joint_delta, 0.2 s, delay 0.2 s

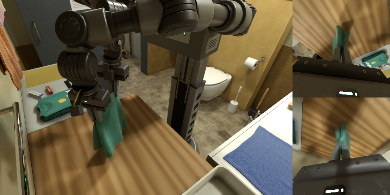R joints 105 -4 -105 89 -72 10 153, 513 32 1116, 10 4 -99, -50 86 -1, 8. L joints 104 0 -121 52 -73 36 -8, 639 107 1116, -9 -7 -99, 50 -86 2, 8. Torso joints 874. Base. Camera 799 502 1513, -56 -56 -62, -71 70 0

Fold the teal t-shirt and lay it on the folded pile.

R554498465509526544453499 L530540527568516483589499 B500500500
